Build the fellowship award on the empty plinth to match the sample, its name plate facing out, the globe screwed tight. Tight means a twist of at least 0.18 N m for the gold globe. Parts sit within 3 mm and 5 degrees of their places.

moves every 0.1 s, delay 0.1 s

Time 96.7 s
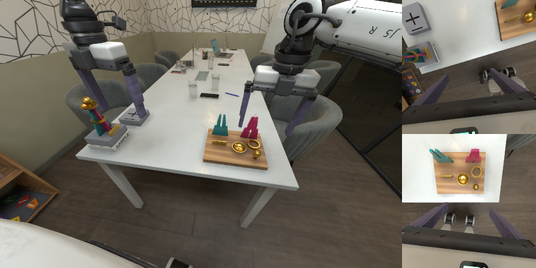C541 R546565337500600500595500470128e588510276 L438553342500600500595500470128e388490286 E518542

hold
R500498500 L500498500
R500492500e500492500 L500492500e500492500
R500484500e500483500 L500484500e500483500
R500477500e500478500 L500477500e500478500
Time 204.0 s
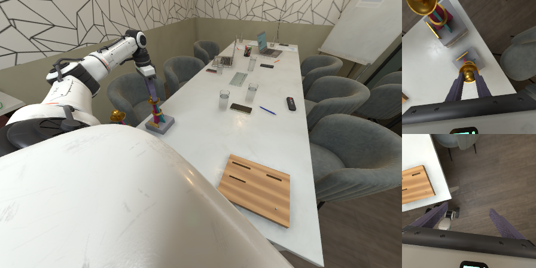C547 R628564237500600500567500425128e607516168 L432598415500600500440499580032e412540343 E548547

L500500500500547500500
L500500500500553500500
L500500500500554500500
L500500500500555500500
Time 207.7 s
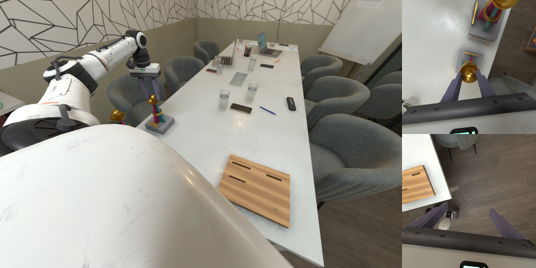C547 R628564237500600500567500425128e607516168 L432598414500600501400500505044e411539342 E548547

L500500500500474500500
L500501500500456499500
L500501500500449499500
L499500500500448500500
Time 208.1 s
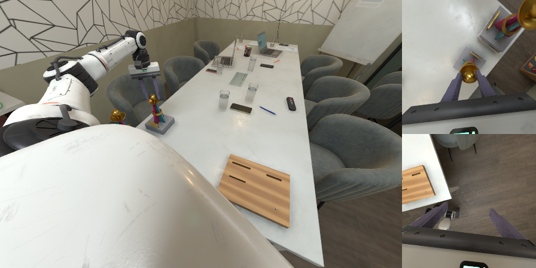C547 R628564237500600500567500425128e607516168 L432598414500600501409501459044e411539342 E548547

L500499500500448500500
L500500500500448500500
L500500500500448500500
L500500500500453500500
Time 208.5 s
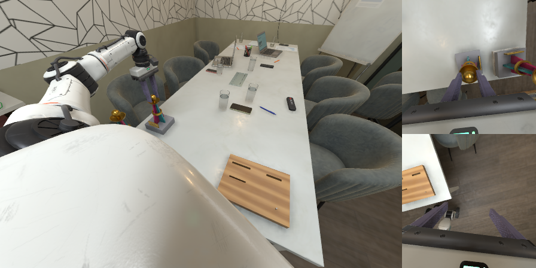C547 R628564237500600500567500425128e607516168 L432598414500600501475501403044e411539342 E548547

L500500500500466500500
L500500500500478500500
L500500500500482500500
L500500500500483500500
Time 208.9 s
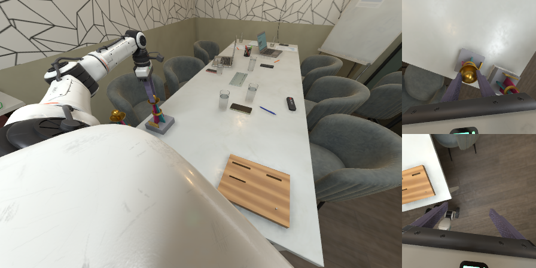C547 R628564237500600500567500425128e607516168 L432598414500600501513501401044e411539342 E548547

L500500500500484500500
L500500500500479500500
L500500500500465500500
L500500500500454499500
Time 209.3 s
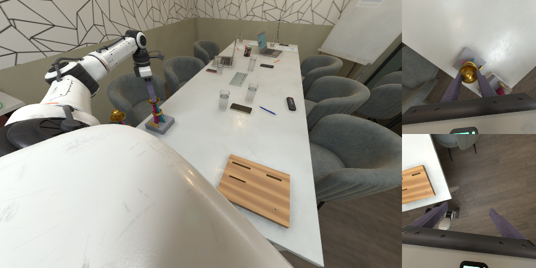C547 R628564237500600500567500425128e607516168 L432598414500600501544501410044e412540342 E548547

L500500500500449499500
L499500500500448500500
L500500500500448500500
L501500500500449500500
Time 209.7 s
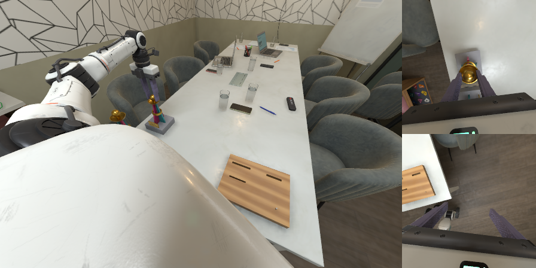C547 R628564237500600500567500425128e607516168 L432598415500600501594500467044e412540342 E548547

L500500500500449499500
L500500500500455499500
L500500500500474500500
hold
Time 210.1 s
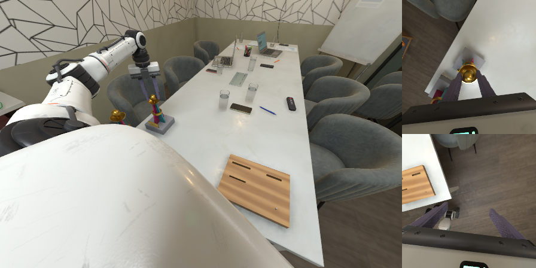C547 R628564237500600500567500425128e607516168 L432598415500600501594500535044e412540342 E548547

hold
L500500500500500500482
hold
hold
hold
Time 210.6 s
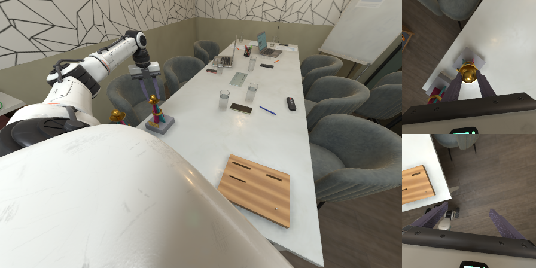C547 R628564237500600500567500425128e607516168 L432598415500600501593500538044e412541342 E548547

hold
hold
L500500500500503500500
L500500500500509500500
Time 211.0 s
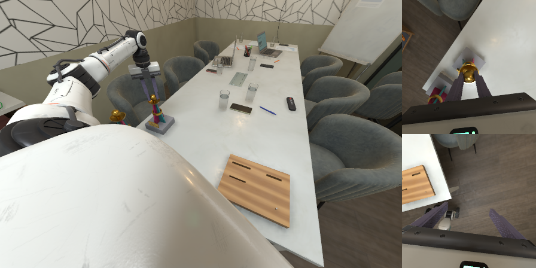C547 R628564237500600500567500425128e607516168 L432598415500600501593500537032e412541342 E548547

L500500500500515500500e498496499
L500500500500517500500
L500500500500517500500
L500500500500517500500
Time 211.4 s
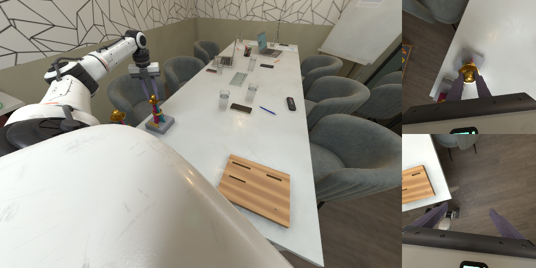C547 R628564237500600500567500425128e607516168 L432598415500600501599500516032e411539342 E548547

L500500500500521500500
L500500500500535500500
L500500500500542500500
L500500500500533500500
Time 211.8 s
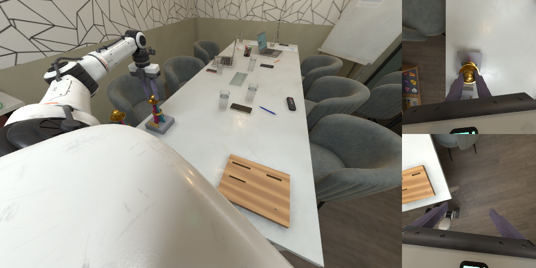C547 R628564237500600500567500425128e607516168 L432598414500600501596500472032e411539342 E548547

L500500500500522500500
L500500500500518501500
L500500500500517501500
L500500500500517500500
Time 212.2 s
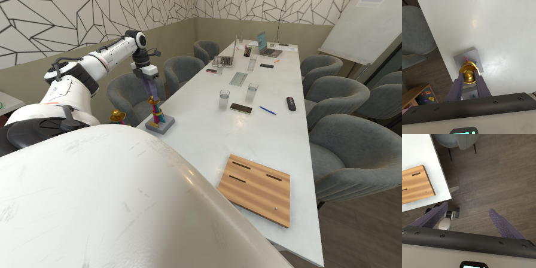C547 R628564237500600500567500425128e607516168 L432598414500600500580500441032e411540342 E548547

L500500500500522500500
L500500501500535500500
L500500501500546500500
L500500500501551500500
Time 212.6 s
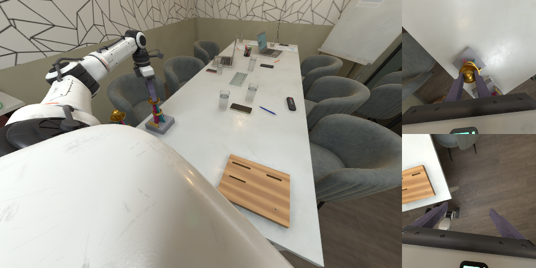C547 R628564237500600500567500425128e607516168 L432598414500600500547500412032e412540343 E548547

L500500500501548500500
L500500501501534501500
L500500501501522501500
L500500501501518500500
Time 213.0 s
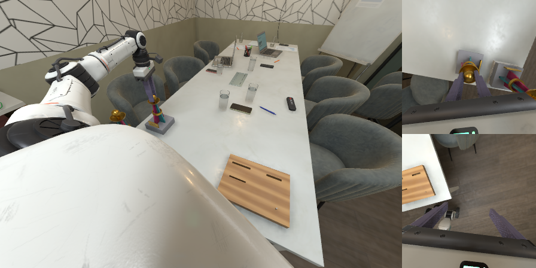C547 R628564237500600500567500425128e607516168 L432598414500600500488500401032e412540342 E548547

L500500501501517500500
L500500501501517500500
L500500501500521500500
L500500501500534500500
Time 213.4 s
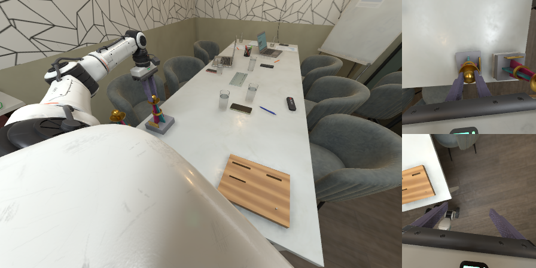C547 R628564237500600500567500425128e607516168 L432598414500600500461500408032e411540342 E548547

L500500501501542500500
L500500501501534500500
L501500501501523500500
L501500501500518500500
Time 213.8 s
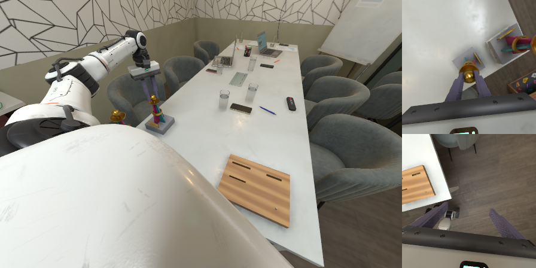C547 R628564237500600500567500425128e607516168 L432598414499600500420500439032e412540342 E548547

L500500501500517499500
L500500500500517499500
L501500500501521499500
L501500500500534500500
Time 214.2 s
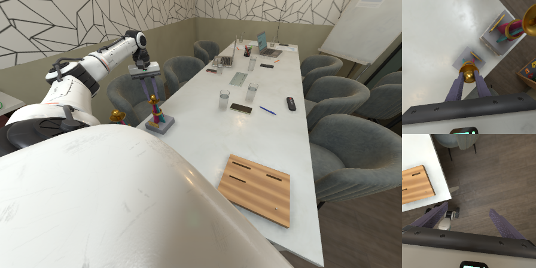C547 R628564237500600500567500425128e607516168 L432598414500600500407500463032e412540342 E548547

L501500501500540500500
L500500500500525499500
L500500500
hold
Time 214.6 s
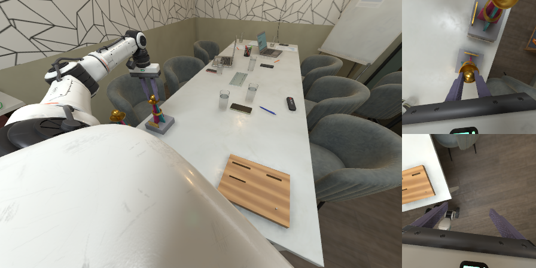C547 R628564237500600500567500425128e607516168 L432598414500600501400500505032e412540342 E548547

L501500500500500500500
hold
hold
L500500500500500499512
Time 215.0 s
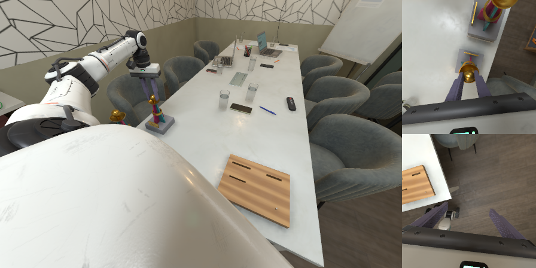C547 R628564237500600500567500425128e607516168 L432598414499600501400499505032e412540342 E548547

hold
hold
hold
hold
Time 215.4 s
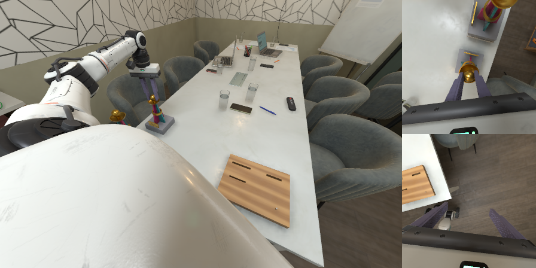C547 R628564237500600500567500425128e607516168 L432598414500600501400500505038e411540342 E548547

hold
L500500500500494500500
L500500500500475500500
L500500500500459500500
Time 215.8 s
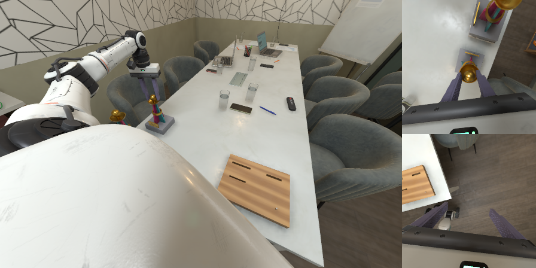C547 R628564237500600500567500425128e607516168 L432598414500600501400500496044e411540342 E548547

L500500500500453500500e499497500
L500500500500452500500
L500500500500451499500
L500501500500452499500
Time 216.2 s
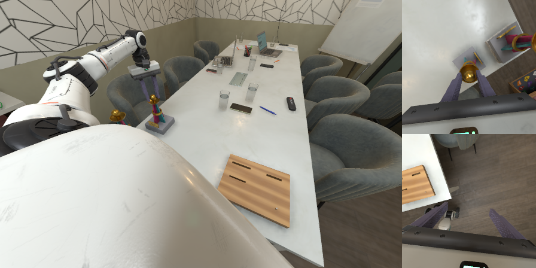C547 R628564237500600500567500425128e607516168 L432598415500600501427500431044e411539342 E548547

L500500500500452500500
L500500500500458500500
L500500500500476500500
hold
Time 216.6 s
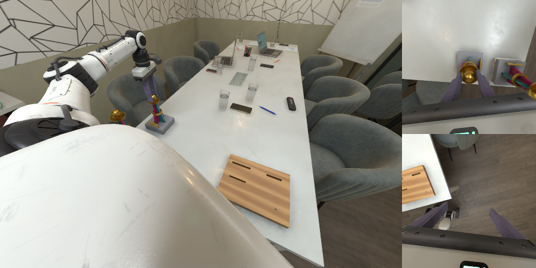C547 R628564237500600500567500425128e607516168 L432598415500600501484501401044e411539342 E548547

hold
L500500500500500500482
hold
hold
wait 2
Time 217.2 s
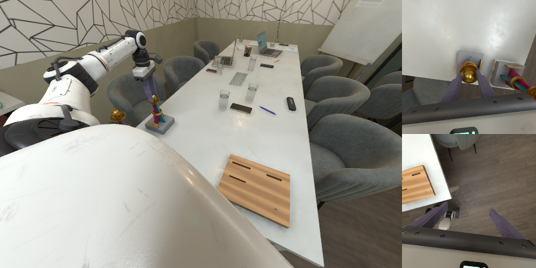C547 R628564237500600500567500425128e607516168 L432598415500600501486501401038e411539342 E548547

hold
L500500500500503500500
L500500500500510500500
L500500500500517500500
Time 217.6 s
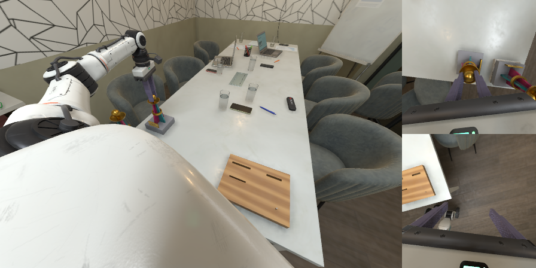C547 R628564237500600500567500425128e607516168 L432598415500600501483501402032e411539342 E548547

L500500500500523500500
L500500500500528500500
L500500500500530501500
L500500500500530501500
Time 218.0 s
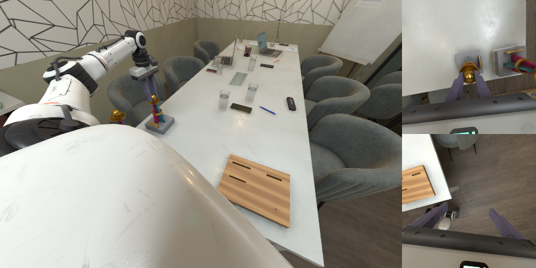C547 R628564237500600500567500425128e607516168 L432598415500600501448501415032e411539342 E548547

L500500500500530500500
L500500500500530500500
L500500500500530500500
L500500500500527500500
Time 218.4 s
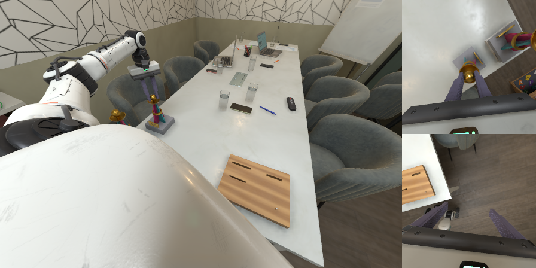C547 R628564237500600500567500425128e607516168 L432598415500600501417501445033e411539342 E548547

L501500500500516500504
hold
hold
hold
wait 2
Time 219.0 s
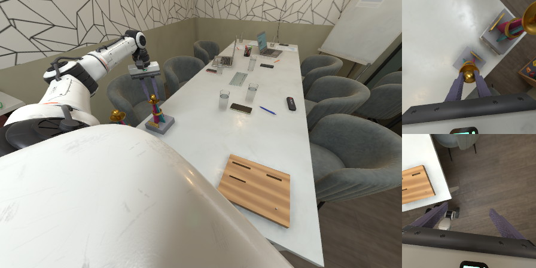C547 R628564237500600500567500425128e607516168 L432598415500600501408500461033e411539342 E548547

L500500500500501500520
hold
hold
hold
L500498500
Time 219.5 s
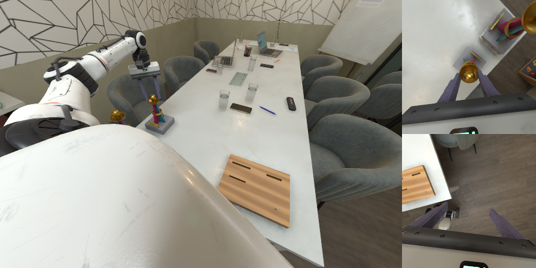C547 R628564237500600500567500425128e607516168 L432598415500600501407500462053e411539342 E548547

L500492500
L500483499
L501472498
L505468494
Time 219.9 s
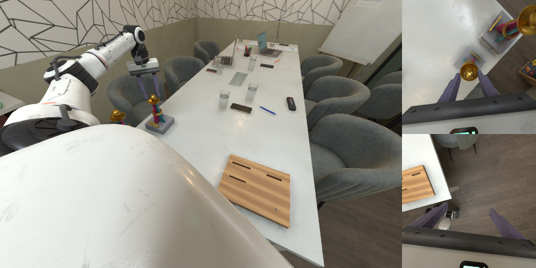C547 R628564237500600500567500425128e607516168 L432593414500600501407501462053e412539342 E548547

L512474483
L517484473
L521493467
L523497466
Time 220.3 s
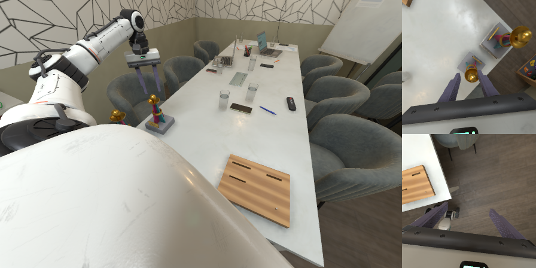C547 R628564237500600500567500425128e607516168 L438583406500600502407500462053e408535340 E548547

L524499466
L522500468
L517500473
L512500481
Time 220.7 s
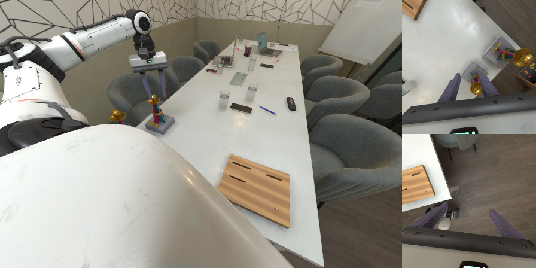C547 R628564237500600500567500425128e607516168 L448582392499600502407500462053e401528334 E548547

L507500490
L504501496
hold
L500500499
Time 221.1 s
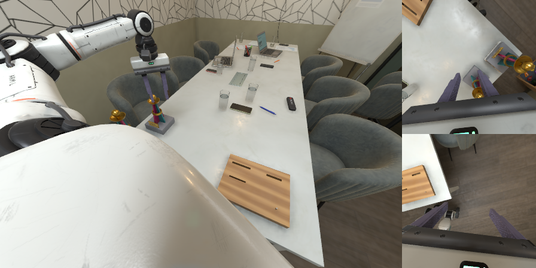C547 R628564237500600500567500425128e607516168 L451582388500600501407500462053e400526333 E548547

hold
L500500500
hold
hold
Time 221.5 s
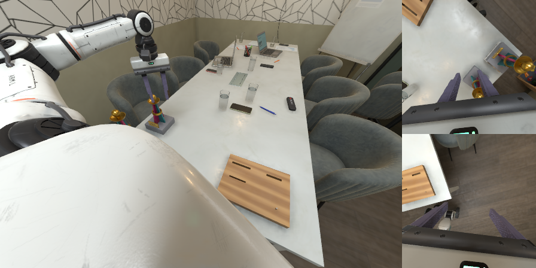C547 R628564237500600500567500425128e607516168 L450582388500600501407500462053e400526333 E548547

hold
hold
hold
hold
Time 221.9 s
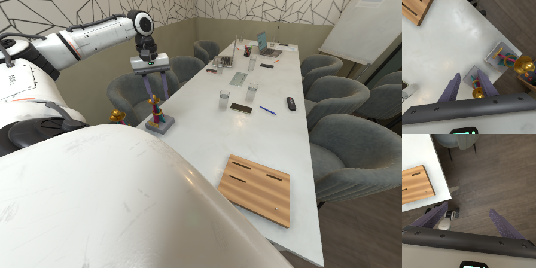C547 R628564237500600500567500425128e607516168 L450582388500600501407500462053e400526333 E548547

hold
hold
hold
hold
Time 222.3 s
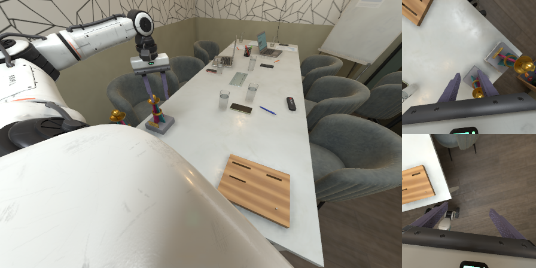C547 R628564237500600500567500425128e607516168 L450582388500600501407500462053e400526333 E548547

done
